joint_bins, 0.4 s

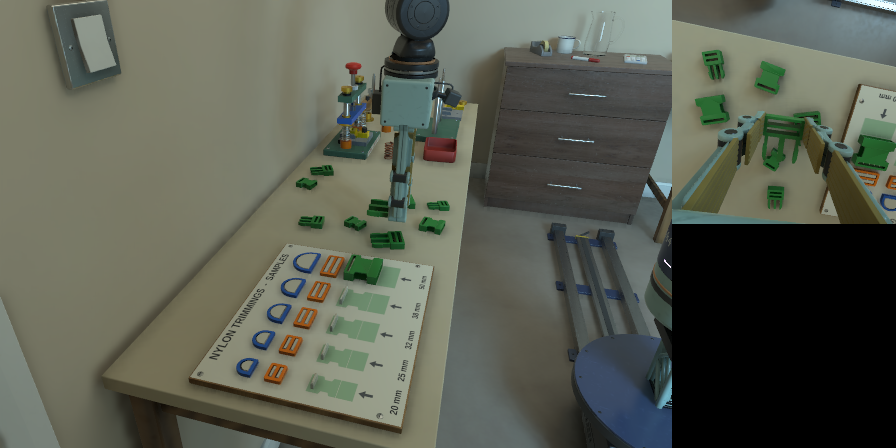R joints -24 37 104 -1 39 21, 726 299 70, 1 -1 -100, -7 100 -1, 58. Torso joints 20. Camera 605 1148 484, 24 -84 -48, -96 -28 1

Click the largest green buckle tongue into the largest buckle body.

102 131 121 127 132 163 70 128
